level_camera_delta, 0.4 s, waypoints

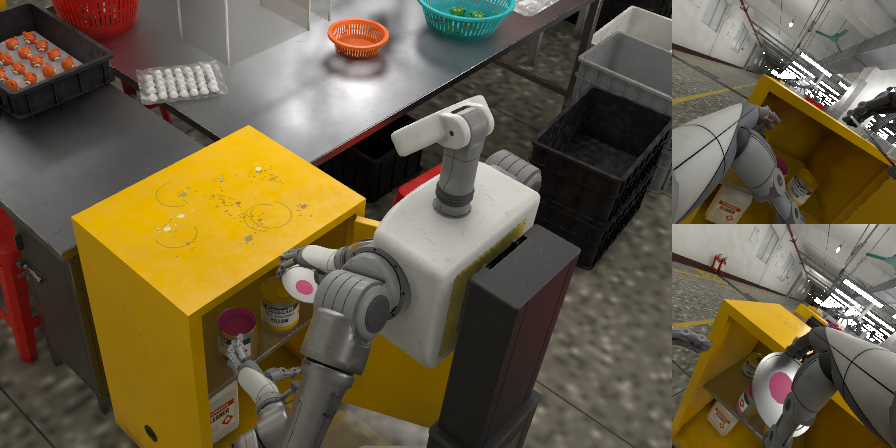R -15 1360 1314, -29 95 12, -81 -31 49, 102, tips 8 -18 128, 25 100 135, 6 100 135, -11 100 131. L -75 1453 1187, 30 31 90, 92 17 -36, 104, tips 7 25 126, 24 -127 125, 6 -127 126, -11 -127 122. Camera 1797, 3 66 75, 100 -5 0

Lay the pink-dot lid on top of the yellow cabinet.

R497493504500500500485t496504500i500496500m500499500r500499500 L500499500t500500499i500499500m500499499r499500501
